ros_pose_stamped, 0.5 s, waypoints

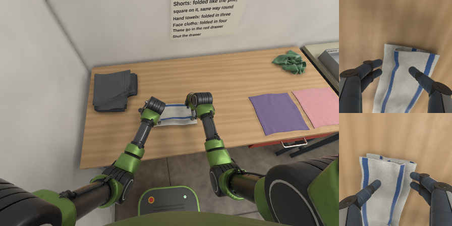R 575 -175 866, 0 0 -100, -97 -26 0, 62, tips 0 -40 145, 12 39 146, -12 39 146. L 560 35 865, 0 0 -100, 99 15 0, 56, tips 0 37 145, 12 -36 146, -12 -36 146. Base. Head -5 60. Camera 100 -6 1705, 50 -4 -87, -9 -100 0
right_pose: {position: {x: 0.5745, y: -0.1750, z: 0.8664}, orientation: {x: 0.792, y: -0.610, z: 0.000, w: 0.002}}
right_gripper: {position: 0.0617}
right_thumb: {thumb_x: 0.0000, thumb_y: -0.0400, thumb_z: 0.1450}
right_index: {index_x: 0.0115, index_y: 0.0389, index_z: 0.1464}
right_middle: {middle_x: -0.0115, middle_y: 0.0387, middle_z: 0.1464}
left_pose: {position: {x: 0.5603, y: 0.0348, z: 0.8651}, orientation: {x: -0.653, y: -0.758, z: 0.001, w: 0.001}}
left_gripper: {position: 0.0559}
left_thumb: {thumb_x: 0.0000, thumb_y: 0.0371, thumb_z: 0.1452}
left_index: {index_x: 0.0115, index_y: -0.0358, index_z: 0.1462}
left_middle: {middle_x: -0.0115, middle_y: -0.0359, middle_z: 0.1462}
base: {forward: 0.0000, left: 0.0000, turn_left: 0.000}
head: {pan: -0.086, tilt: 1.047}

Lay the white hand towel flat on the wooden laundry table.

right_pose: {position: {x: 0.5704, y: -0.1721, z: 0.8559}, orientation: {x: 0.787, y: -0.616, z: 0.001, w: 0.000}}
right_gripper: {position: 0.0467}
right_thumb: {thumb_x: 0.0000, thumb_y: -0.0317, thumb_z: 0.1450}
right_index: {index_x: 0.0115, index_y: 0.0308, index_z: 0.1464}
right_middle: {middle_x: -0.0115, middle_y: 0.0306, middle_z: 0.1465}
left_pose: {position: {x: 0.5621, y: 0.0400, z: 0.8563}, orientation: {x: -0.663, y: -0.748, z: 0.001, w: 0.001}}
left_gripper: {position: 0.0452}
left_thumb: {thumb_x: 0.0000, thumb_y: 0.0312, thumb_z: 0.1453}
left_index: {index_x: 0.0115, index_y: -0.0308, index_z: 0.1462}
left_middle: {middle_x: -0.0115, middle_y: -0.0309, middle_z: 0.1462}
base: {forward: 0.0001, left: -0.0002, turn_left: 0.000}
head: {pan: -0.084, tilt: 1.047}
